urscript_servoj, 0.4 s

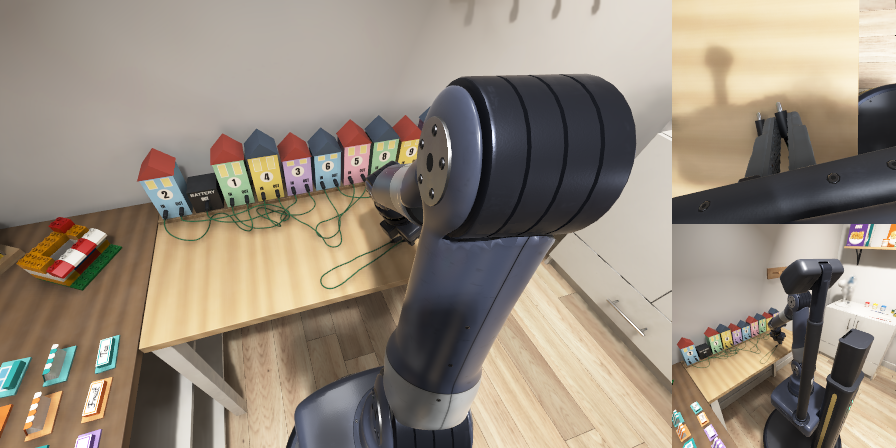R joints 13 17 111 -32 44 83, 403 -165 55, 12 -40 -91, -96 -27 -1, 10. Torso joints 326. Base. Head -16 48. Camera 16 131 600, 64 -19 -74, -28 -96 0
servoj([0.2323, 0.3007, 1.9328, -0.5559, 0.7632, 1.4501])
rq_move(231)
set_torso([0.326])
set_base([0.000, 0.000, 0.0000])
set_head([-0.2862, 0.8334])

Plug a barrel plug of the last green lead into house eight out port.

servoj([0.3315, 0.4096, 1.7167, -0.3036, 0.6401, 0.6699])
rq_move(255)
set_base([0.000, 0.000, 0.0004])
